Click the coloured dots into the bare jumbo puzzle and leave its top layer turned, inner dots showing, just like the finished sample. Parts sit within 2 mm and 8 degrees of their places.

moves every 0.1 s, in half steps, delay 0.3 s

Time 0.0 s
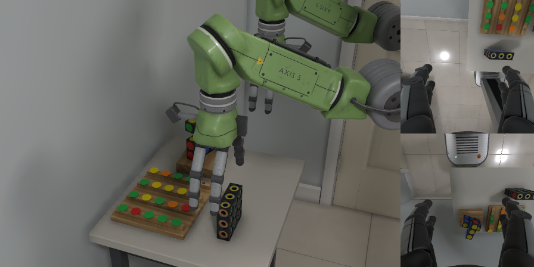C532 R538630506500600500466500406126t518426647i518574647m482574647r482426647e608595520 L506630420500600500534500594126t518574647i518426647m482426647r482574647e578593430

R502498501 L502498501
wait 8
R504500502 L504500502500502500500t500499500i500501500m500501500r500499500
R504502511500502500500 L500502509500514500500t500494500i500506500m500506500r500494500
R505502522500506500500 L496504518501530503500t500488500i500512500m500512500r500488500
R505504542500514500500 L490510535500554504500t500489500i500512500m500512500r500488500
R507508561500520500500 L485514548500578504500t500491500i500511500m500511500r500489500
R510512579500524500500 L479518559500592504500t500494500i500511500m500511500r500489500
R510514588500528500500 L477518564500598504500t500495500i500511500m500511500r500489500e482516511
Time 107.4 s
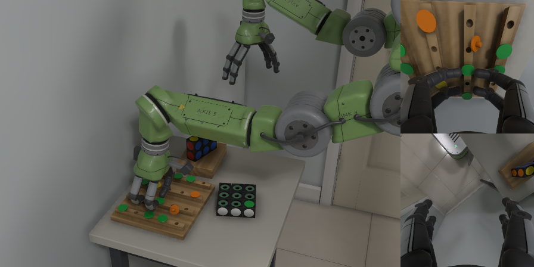C532 R533640559500600500413500451126t518426647i518574647m482574647r482426647e597599523 L468679468487599505463500407018t519518631i518484631m482483630r482517630e547610435

Lt500494498i500509497m500505497r500495497
Lt500496499i500506498m500503499r500497499
Li500506498r500498499
L501498498t500496498i500507498m500501500
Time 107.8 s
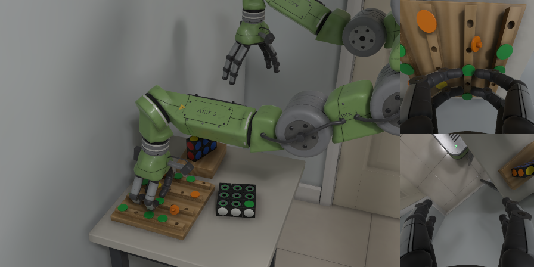C532 R533640559500600500413500451126t518426647i518574647m482574647r482426647e597599523 L468679469487599505463500407017t519518630i518485630m482487629r482513629e547610435

L501486498
L503470499i500507497
L509446500
L521434498i500505497m500499500
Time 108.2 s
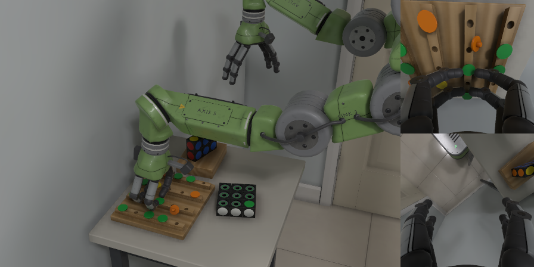C532 R533640559500600500413500451126t518426647i518574647m482574647r482426647e597599523 L468679469487599505463500407017t519518631i518486631m482490628r482510628e547610435

L546444501r500501501
L572464502
L591484502i500506497r500499500
L601494505m500501500
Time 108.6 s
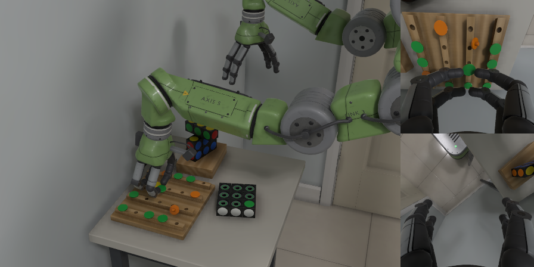C532 R533640559500600500413500451126t518426647i518574647m482574647r482426647e597599523 L470668469487599505463500407017t519519631i518486630m482490628r482510628e549608434

L606500505
L606500505
L606502505t500495497
L604506504
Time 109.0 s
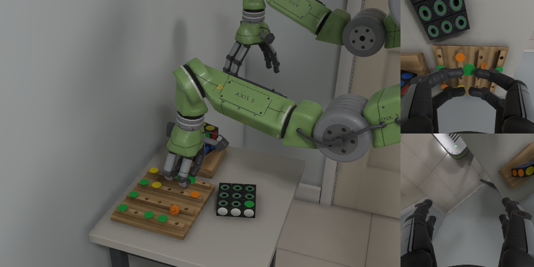C532 R533640559500600500413500451126t518426647i518574647m482574647r482426647e597599523 L489665470486599505463500407017t519519631i518486630m482490628r482510628e563610430

L598518503
L584530504
L557538500
L531536499t500496498i500505498m500499500r500501500
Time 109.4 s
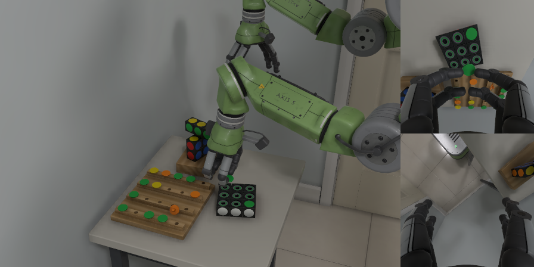C532 R533640559500600500413500451126t518426647i518574647m482574647r482426647e597599523 L511666472486599505463499407017t519519631i518486630m482490628r482510628e579611423

L511526501t500497498i500503499m500497501r500503501
L504516500t500498498
L503506499
hold
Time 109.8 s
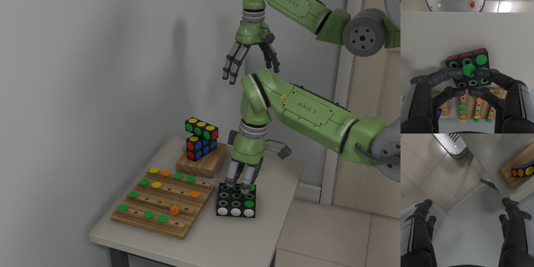C532 R533640559500600500413500451126t518426647i518574647m482574647r482426647e597599523 L521673472487599505463500407017t519519631i518486630m482490628r482510628e586612417

hold
hold
L499502502
L498508504
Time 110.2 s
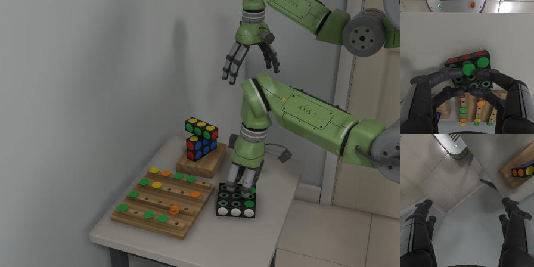C532 R533640559500600500413500451126t518426647i518574647m482574647r482426647e597599523 L521674472487599505463500407017t519519630i518486631m482488629r482512629e586612417

L499514502
L502518501
L503514499
L503510499
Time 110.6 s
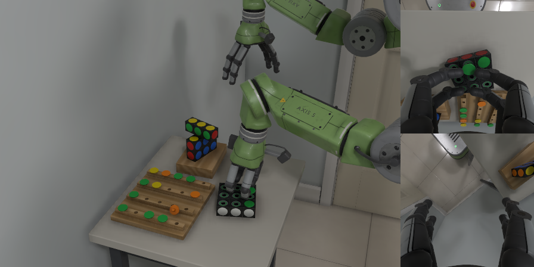C532 R533640559500600500413500451126t518426647i518574647m482574647r482426647e597599523 L521676473487599505463500407017t519519630i518486631m482487629r482512629e586612417

hold
hold
hold
L500500500t500498500i500503499
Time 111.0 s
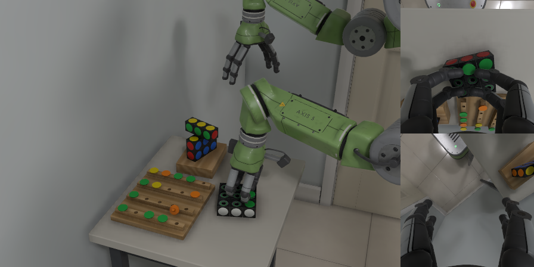C532 R533640559500600500413500451126t518426647i518574647m482574647r482426647e597599523 L521679473487599505463500407017t519519630i518486631m482487629r482512629e586613417

Lt500499500i500501500
L501500498t500501500i500499500
Lt500502499i500498500m500498500r500502500
Lt500503499i500497500m500497500r500503500
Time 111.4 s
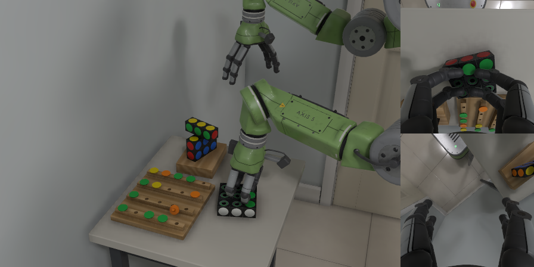C532 R533640559500600500413500451126t518426647i518574647m482574647r482426647e597599523 L521679473487599505463500407017t519519630i518486631m482487629r482512629e586613417

Lt500503500i500496500m500496500r500504500
Lt500505500i500492500m500493500r500507500
L501496498t500502501i500491500m500493501r500507501
L499492493499500502500i500492500r500506501
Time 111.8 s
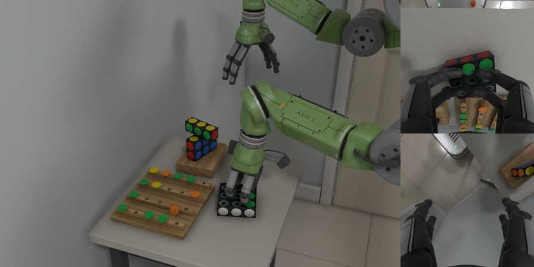C532 R533640559500600500413500451126t518426647i518574647m482574647r482426647e597599523 L521679473487599505463500407021t519521630i518484630m482486629r482514629e586613417

L495488487497500503500i500497500m500497501
L491492481494500504500t500499500i500501500m500498501r500502501
L489498477492500503500
L493508481
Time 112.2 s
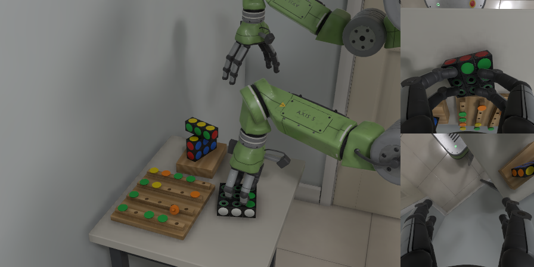C532 R533640559500600500413500451126t518426647i518574647m482574647r482426647e597599523 L520678472487599505463499407032t519524630i518475630m482479630r482521630e586613417

L499516493
L501520498
L503520499
Li500498503
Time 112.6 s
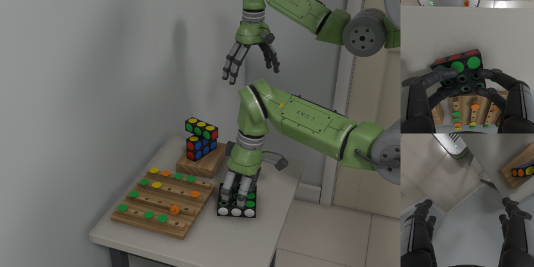C532 R533640559500600500413500451126t518426647i518574647m482574647r482426647e597599523 L518678468485599501463495407030t519523630i518477630m482477630r482523631e586613417

Li500498504
Lt500500502i500498505
hold
L502514496i500497506
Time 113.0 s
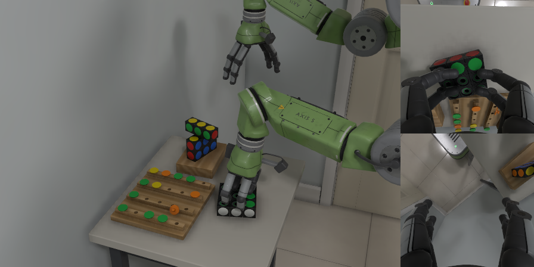C532 R533640559500600500413500451126t518426647i518574647m482574647r482426647e597599523 L518679469486599501463495407029t519523629i518478628m482477630r482523631e585614418

L502506496t500499502
L500496496i500496506
L495486496i500496506
L485480495
L459482492t500501499i500498501
L433486487502500501500i500502497
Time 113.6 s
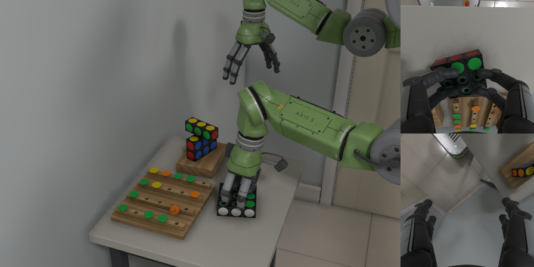C532 R533640559500600500413500451126t518426647i518574647m482574647r482426647e597600523 L518679468486599501463495407029t519523631i518478630m482477630r482523631e585613418

L412492481i500502496
L399496480503500499500i500502497
L394500477
L392498477504500502500
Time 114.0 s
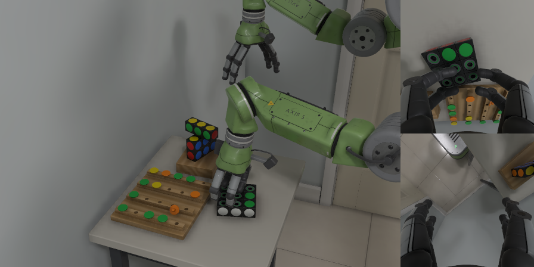C532 R533640559500600500413500451126t518426647i518574647m482574647r482426647e597599523 L510675467486599501463496407032t519523631i518475634m482477630r482523631e582613421

L394498477504500502500
L396498478
L401500481502500501500
L411502483
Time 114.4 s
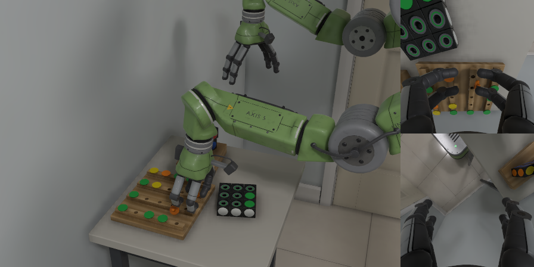C532 R532640559500600500413500451126t518426647i518574647m482574647r482426647e597600523 L488675462487599503462498407030t519523631i518477631m482477630r482523631e567613427

L438506487502500501500
L466512493
L488512497
L498508499
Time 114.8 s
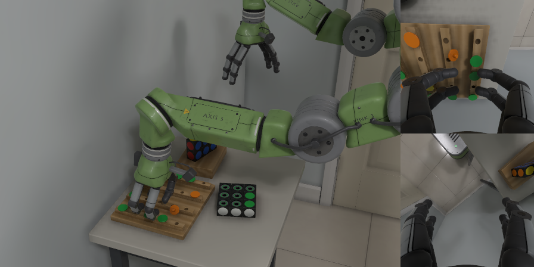C532 R533640559500600500413500451126t518426647i518574647m482574647r482426647e597599523 L468676457487599505462500407030t519523631i518477631m482477630r482523631e549609431

hold
hold
hold
L504504500t500494500i500505500m500505500r500495500
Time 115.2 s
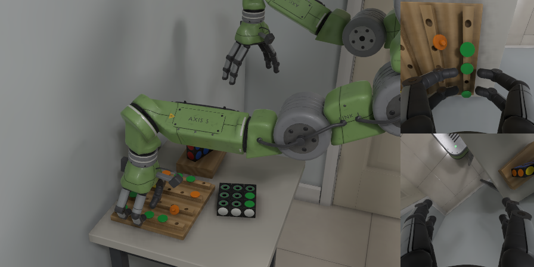C532 R533640559500600500413500451126t518426647i518574647m482574647r482426647e597599523 L463678456487599505462500407030t519523631i518477631m482477630r482523631e545609431

L504508502t500490500
Lt500494500i500505500m500505500r500495500
Lt500501500i500505500m500505500r500495500
Lt500504500i500505500m500505500r500495500
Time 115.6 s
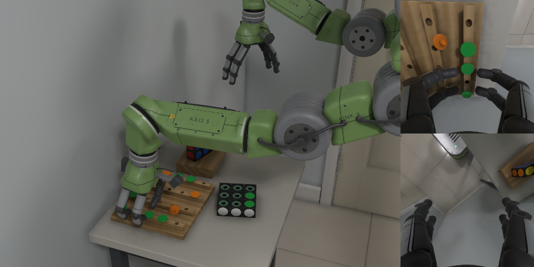C532 R533640559500600500413500451126t518426647i518574647m482574647r482426647e597599523 L463679456487599505462500407028t519522631i518478631m482478630r482522631e545609431

Lt500502499i500501499m500501499r500499499
L503500499t500498498i500502498m500502498r500497498
Lt500498499m500500499r500500499
Lt500497500i500503499m500502500r500498499
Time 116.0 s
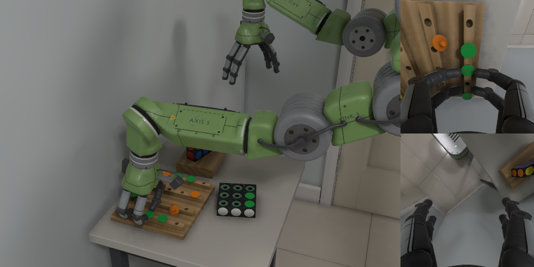C532 R533640559500600500413500451126t518426647i518574647m482574647r482426647e597599523 L463679456487599505462500407019t519519631i518484631m482485630r482516631e545609431

hold
hold
Lm500501500r500499500
Li500504499r500499500
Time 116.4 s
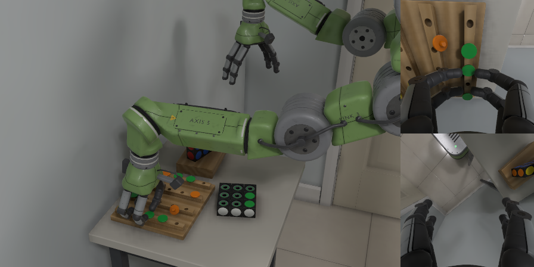C532 R533640559500600500413500451126t518426647i518574647m482574647r482426647e597599523 L463679456487599505462500407018t519519630i518484630m482486629r482514629e545609431

L503496499
L503482499
L503466499t500497499m500501500r500499500
L508442502i500502499
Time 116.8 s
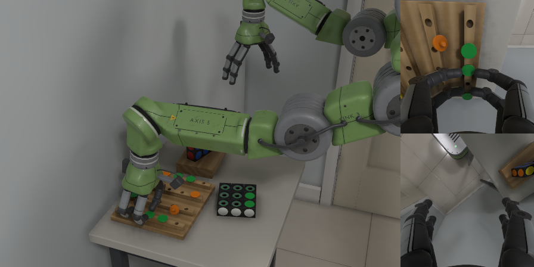C532 R533640559500600500413500451126t518426647i518574647m482574647r482426647e597599523 L463679456487599505462500407018t519518630i518485630m482487629r482513629e545609431

L517424506
L535412514
L556410521i500504498
L573420527t500497498m500501499
